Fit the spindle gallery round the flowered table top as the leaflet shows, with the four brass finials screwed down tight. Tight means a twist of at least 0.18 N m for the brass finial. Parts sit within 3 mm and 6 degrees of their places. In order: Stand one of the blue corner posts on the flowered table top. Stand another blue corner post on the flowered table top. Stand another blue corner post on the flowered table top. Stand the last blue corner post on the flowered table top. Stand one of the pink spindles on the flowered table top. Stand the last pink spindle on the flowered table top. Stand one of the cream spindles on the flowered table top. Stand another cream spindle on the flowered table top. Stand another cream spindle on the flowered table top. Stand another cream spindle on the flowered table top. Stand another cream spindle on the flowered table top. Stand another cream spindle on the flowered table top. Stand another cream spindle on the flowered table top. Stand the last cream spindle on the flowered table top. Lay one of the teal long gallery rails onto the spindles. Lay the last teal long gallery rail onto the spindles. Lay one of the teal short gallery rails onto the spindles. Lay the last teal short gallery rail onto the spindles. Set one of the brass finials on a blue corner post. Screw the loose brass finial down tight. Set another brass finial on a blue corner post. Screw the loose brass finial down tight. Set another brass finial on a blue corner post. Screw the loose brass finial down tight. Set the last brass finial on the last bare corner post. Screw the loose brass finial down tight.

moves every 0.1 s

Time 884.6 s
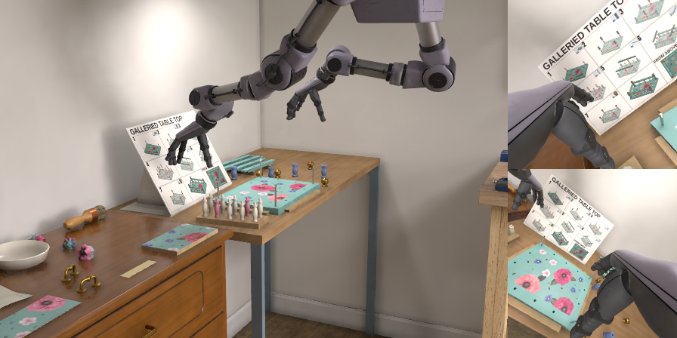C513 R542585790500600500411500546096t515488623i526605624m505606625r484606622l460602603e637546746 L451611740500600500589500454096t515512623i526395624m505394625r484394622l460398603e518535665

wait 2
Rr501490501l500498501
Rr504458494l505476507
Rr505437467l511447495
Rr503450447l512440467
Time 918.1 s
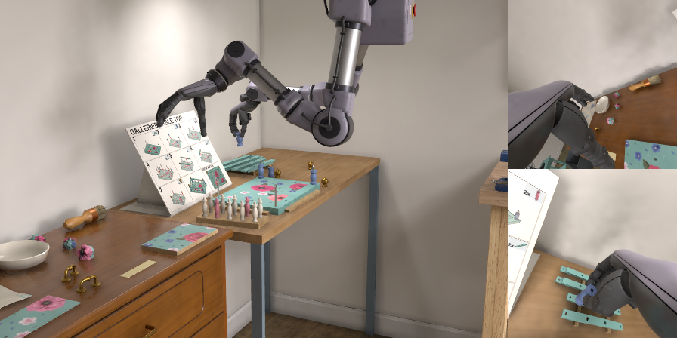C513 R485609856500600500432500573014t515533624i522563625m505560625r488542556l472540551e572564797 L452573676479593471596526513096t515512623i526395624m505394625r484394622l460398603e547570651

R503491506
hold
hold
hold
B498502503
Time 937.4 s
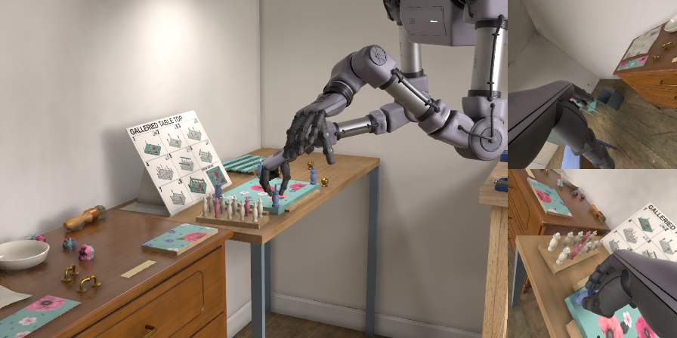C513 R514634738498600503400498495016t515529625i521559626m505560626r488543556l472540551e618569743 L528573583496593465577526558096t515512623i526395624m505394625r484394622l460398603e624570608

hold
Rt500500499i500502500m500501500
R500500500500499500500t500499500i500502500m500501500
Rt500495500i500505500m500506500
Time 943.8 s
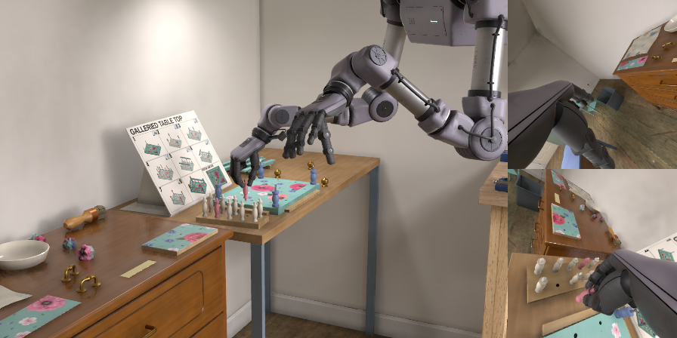C513 R491626736500600500408500461008t515535624i521558625m505556625r488543556l472540551e593568750 L528573583496594465577526558096t515512623i526395624m505394625r484394622l460398603e624570608

R495498555
R495498555
R495499556
R496499555t501511497i500494498
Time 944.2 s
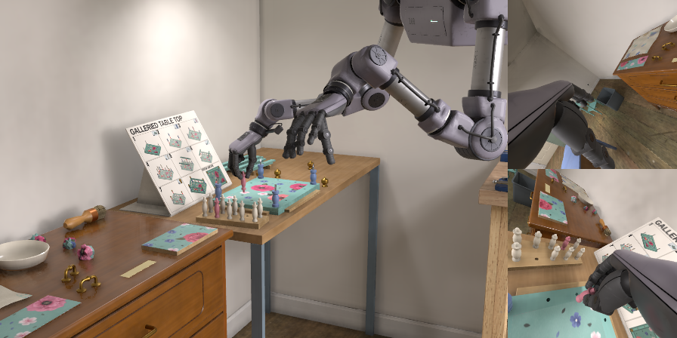C513 R490625756500600500408500461008t515535624i521558625m505556625r488543555l472540551e590561768 L528573583496594465577526558096t515512623i526395624m505394625r484394622l460398603e624570608

R496499555
R496499554t501512496m500494498
R495499553
R495501550
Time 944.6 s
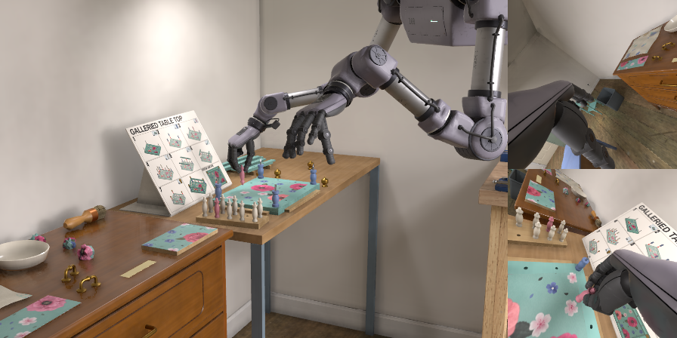C513 R488625781500600500408500461007t515535624i521558625m505556626r488543555l472540551e586553781 L528573583496593465577526558096t515512623i526395624m505394625r484394622l460398603e624570608

R495503544i499493498
R498506529
R499507518
R500505508
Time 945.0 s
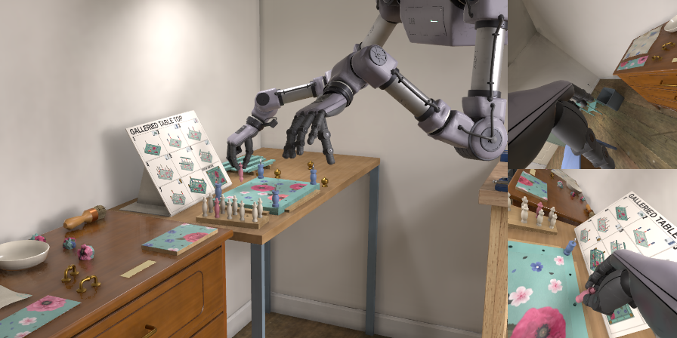C513 R487627794500600500408500461007t515535624i521558625m505556626r488543555l472540551e580548784 L528573583496593465577526558096t515512623i526395624m505394625r484394622l460398603e624570608

hold
hold
hold
R500501500
R500503500500500501500
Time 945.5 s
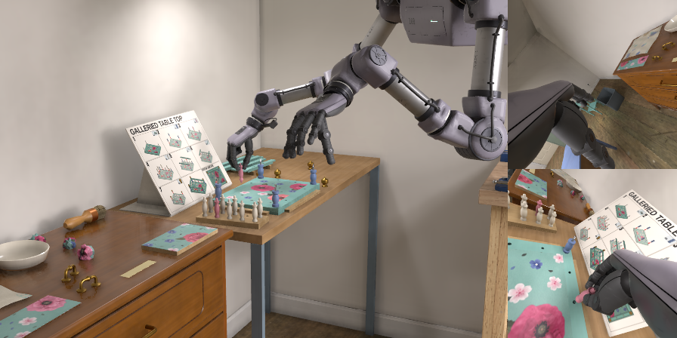C513 R487628795500600500408500461007t515535624i521558625m505556626r488543555l472540551e579548783 L528573583496593465577526558096t515512623i526395624m505394625r484394622l460398603e624570608

R500505500500501502500
R501506500500501503500
R501506501500500503500
R501505501
